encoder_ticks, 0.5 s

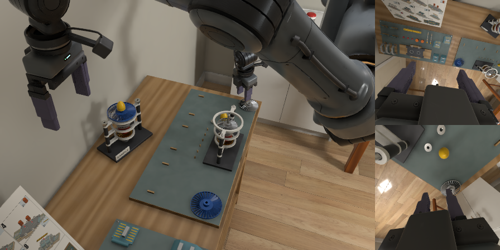R joints 81 63 -124 114 -64 -24 89, 307 -388 164, -6 -19 -98, 79 -61 7, 38. L joints 143 30 -145 75 -84 47 115, 541 374 625, 0 0 -100, 0 -100 0, 94. Torso joints 775. Base. Camera 180 779 1042, 22 -70 -68, -95 -32 3
2972,2760,642,3346,1318,1772,3058,38,3675,2391,399,2898,1094,2586,3355,94,775,0,0,2048

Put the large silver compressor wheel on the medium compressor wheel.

2917,2907,666,3258,1456,1847,3025,38,3675,2390,398,2897,1093,2588,3354,94,775,0,0,2048
